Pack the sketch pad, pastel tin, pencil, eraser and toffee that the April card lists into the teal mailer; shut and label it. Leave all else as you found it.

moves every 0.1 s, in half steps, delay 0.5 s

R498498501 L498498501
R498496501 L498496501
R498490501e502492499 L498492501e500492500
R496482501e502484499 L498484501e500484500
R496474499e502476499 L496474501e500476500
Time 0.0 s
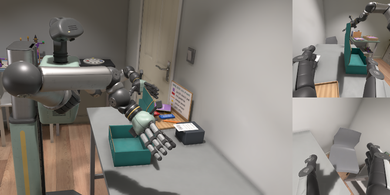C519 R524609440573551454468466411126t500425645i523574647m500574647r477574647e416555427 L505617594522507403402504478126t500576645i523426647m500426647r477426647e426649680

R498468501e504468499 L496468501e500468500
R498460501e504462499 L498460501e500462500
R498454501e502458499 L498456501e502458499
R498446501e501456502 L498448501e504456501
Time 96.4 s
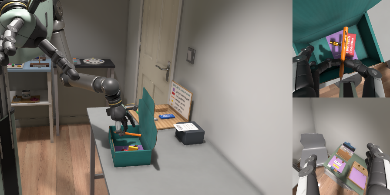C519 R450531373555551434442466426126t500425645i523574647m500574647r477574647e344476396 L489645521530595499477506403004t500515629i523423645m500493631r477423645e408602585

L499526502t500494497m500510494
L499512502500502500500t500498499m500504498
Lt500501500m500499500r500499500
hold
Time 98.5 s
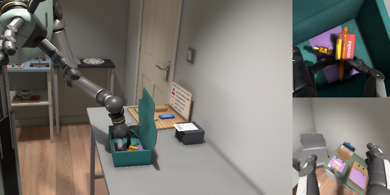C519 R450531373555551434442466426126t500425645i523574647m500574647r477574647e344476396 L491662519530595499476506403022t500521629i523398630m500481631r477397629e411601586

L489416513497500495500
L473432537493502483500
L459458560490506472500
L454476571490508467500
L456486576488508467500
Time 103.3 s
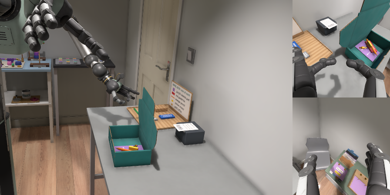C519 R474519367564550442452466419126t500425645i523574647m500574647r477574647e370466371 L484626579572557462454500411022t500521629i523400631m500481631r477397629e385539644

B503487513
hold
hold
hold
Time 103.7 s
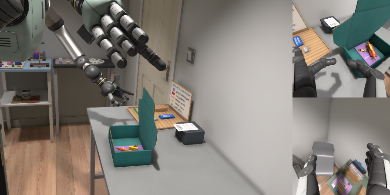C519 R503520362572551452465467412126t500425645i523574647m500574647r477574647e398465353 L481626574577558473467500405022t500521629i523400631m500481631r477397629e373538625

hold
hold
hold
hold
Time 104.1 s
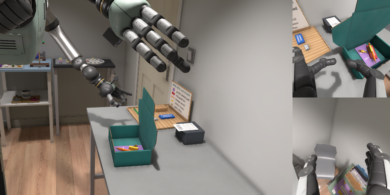C519 R510520363573551454468466411126t500425645i523574647m500574647r477574647e402465351 L480626573578558476471500404022t500521629i523400631m500481631r477397629e371538622

hold
hold
hold
Ri500503499r500503499
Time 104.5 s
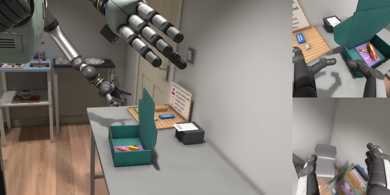C519 R510519364573551454468466411126t500425645i523574647m500574647r477574647e402465350 L480627574578558476471500404022t500521629i523400631m500481631r477397629e371538622

Ri500512495r500512495
Ri500518491r500518491
Ri500518490r500518490
Ri500518487r500518487
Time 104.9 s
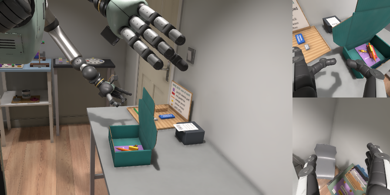C519 R509519363573551454468466411126t500425645i523574647m500574647r477574647e402465350 L480626573578558476471500404022t500521629i523400631m500481631r477397629e371538622

Ri500513490r500513490
hold
Ri500504496r500504496
hold
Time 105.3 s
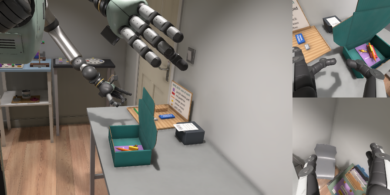C519 R510519363573551454468466411126t500425645i523583643m500574647r477583643e402465350 L480627573578558476471500404022t500521629i523400631m500481631r477397629e371538622

R498500499
R499502502504500498500
R500506503508502496500
R502512507512504497500
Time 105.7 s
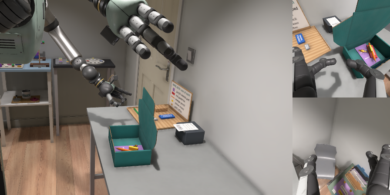C519 R509519363573551454468466411126t500424645i523602630m500574647r477602630e402465350 L480626573578558476471500404022t500521629i523400631m500481631r477397629e371538622

R506518509516506495500
R507522510522508494500e509508494
R509526514526508492500e509510494
R510530517532510491500e510514493
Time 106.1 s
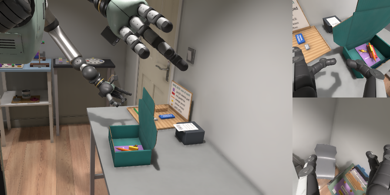C519 R510520364574551455468468411126t500424645i523602629m500574647r477602629e402466350 L480627573578558476471500404022t500521629i523400631m500481631r477397629e371538622

R513534520538512489500e515518494
R513538522541514488500
R515542526544516488500
R516544529548520489500
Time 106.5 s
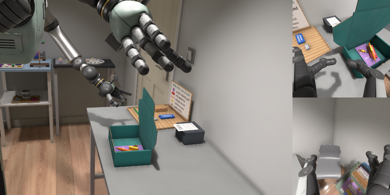C519 R512524366573554459462483409126t500424645i523602629m500574647r477602629e405468349 L480627573578558476471500404022t500521629i523400631m500481631r477397629e371538622

R516548535553522489500e524524491
R514550538557524490500e525526494
R515554541559526491500e524530491
R517554545563528492500
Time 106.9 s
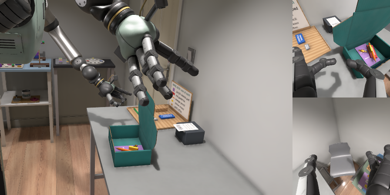C519 R515532370574558467454509412126t500424645i523602629m500574647r477602629e407472347 L480626573578558476471500404022t500521629i523400631m500481631r477397629e371538622

R514556548566532495500
R513556550568534496500
R512558551570536497500
R509556554570540500500
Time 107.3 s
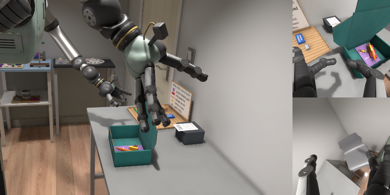C519 R519544379574564480441549436126t500424645i523602629m500574647r477602629e413479344 L480627573578558476471500404022t500521629i523400631m500481631r477397629e371538622

R509558559573542502500
R507558560575542506500
R505558561576544509500
R502556564577546510500
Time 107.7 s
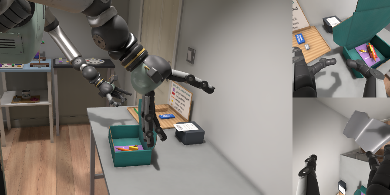C519 R522556389573568493433571477126t500424645i523602629m500574647r477602629e417486343 L480626573578558476471500404022t500521629i523400631m500481631r477397629e371538622

R499556564578548513500
R497554565575548516500
R495554566574548521500
R494554565573548522500
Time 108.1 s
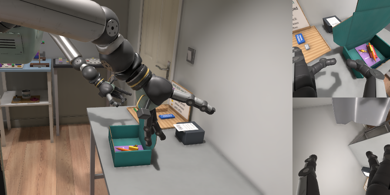C519 R525570404572569509435561545126t500424645i523602629m500574647r477602629e426497342 L480627573578558476471500404022t500521629i523400631m500481631r477397629e371538622

R489550564572548524500
R485552564572548527500e529546514
R483550562570548527500e531540516
R483542562566548529500
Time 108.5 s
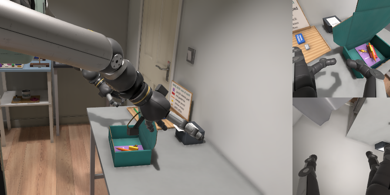C519 R525583419570568523457514589126t500424645i523602629m500574647r477602629e433508344 L480626573578558476471500404022t500521629i523400631m500481631r477397629e371538622

R477546560566546532500
R477544558563544532500e524544521
R477542555560544533500e526540522 L498498499
R475538554558544533500e525540524
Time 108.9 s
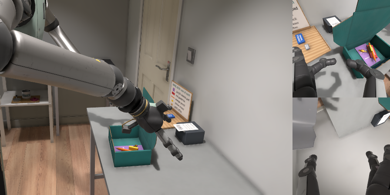C519 R523595434567566534495458590126t500424645i523602629m500574647r477602629e439518346 L480627573578558476471500404022t500521629i523400631m500481631r477397629e371538622

R472536551555540533500e522538524
R471534548553538532500e520534523
R473532547549538531500e518536523
R472532544547536530500e519534524
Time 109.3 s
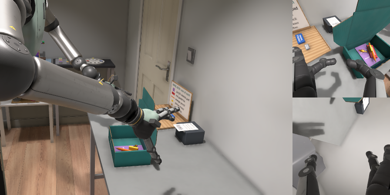C519 R519605447565563542537425555126t500424645i523602629m500574647r477602629e444528351 L480627573578558476471500404022t500521629i523400631m500481631r477397629e371538622

R470530540544534531500e518528523
R472524537543532529500e515528524
R472522534538530529500e513526522
R472522531535526526500e513524522
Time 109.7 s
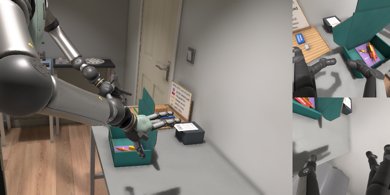C519 R513613459563561548567426506126t500424645i523602629m500574647r477602629e449536356 L480626573578558476471500404022t500521629i523400631m500481631r477397629e371538622

R475520526532524524500e513520520
R476518525528522523500e511518518
R479514522524520521500e510516517
R478512519524518518500e508516516
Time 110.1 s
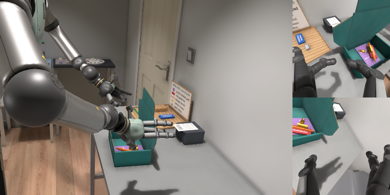C519 R507619468562559552579449465126t500424645i523602629m500574647r477602629e452542361 L480626573578558476471500404022t500521629i523400631m500481631r477397629e371538622

R480510517521516516500e508514516
R484508515518514513500e508510513
R487506510513512512500e506508512
R490504507510508510500e504506508
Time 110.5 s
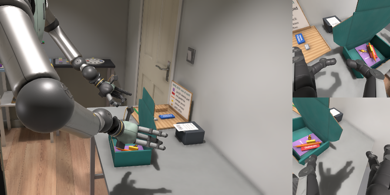C519 R502623474560559554577474442126t500424645i523602629m500574647r477602629e454546365 L480626573578558476471500404022t500521629i523400631m500481631r477397629e371538622

R491504506508506506500e504506505
R493502502505504504500
hold
hold
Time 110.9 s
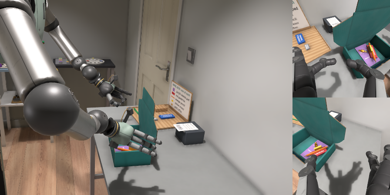C519 R499626477560558556572491431126t500424645i523602629m500574647r477602629e456548368 L480626573578558476471500404022t500521629i523400631m500481631r477397629e371538622

hold
R498500499
hold
R497498498
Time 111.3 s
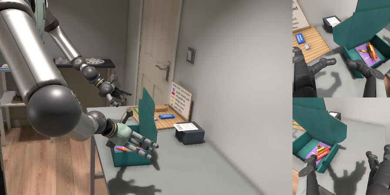C519 R497627479560558556569500427126t500424645i523602629m500574647r477602629e456550369 L480626573578558476471500404022t500521629i523400631m500481631r477397629e371538622

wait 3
R513498510t500503500m500497500 L506498499t500503500m500497500
R529498522503500500500t500507500m500493500 L513498502t500507500m500493500
R532498527t500510500m500490500 L515500504t500510500m500490499
R529500522t500511500m500490500 L514500501t500510501m500491500
R516498512500502500500t500510500m500490500 L507498500
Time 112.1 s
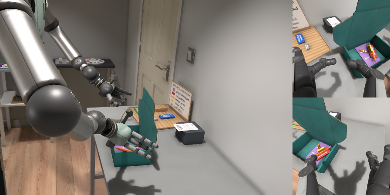C519 R497627479560558556569500427126t500424645i523602629m500574647r477602629e456550369 L480626573578558476471500404022t500521629i523400631m500481631r477397629e371538622

R503498502t500508500m500489500
Rt500506499m500489499 Lt500502500
Rt500506499m500489499 Lt500501499
Rt500506499m500489499
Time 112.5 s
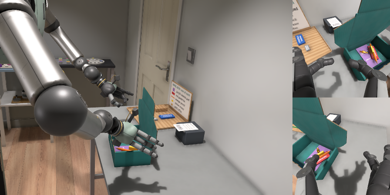C519 R504627484560557557569500427112t500434645i523602629m500564647r477602629e459551373 L483627574578558476471500404038t500529629i523400631m500472631r477397629e373540622

Rt500507500m500489495
Rt500508500m500489491
Rt500509500m500489487
Rt500509497m500495493
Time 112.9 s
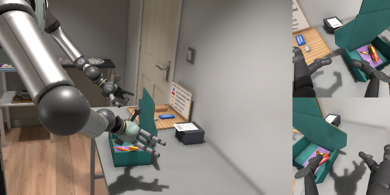C519 R504626485560557556568500427091t500442645i523602629m500551646r477602629e460551373 L483626574578557476471500404045t500533629i523400631m500470631r477397629e373540622

Rt500509494m500496493
Rt500509491m500497496
Rt500509488
Rt500507491
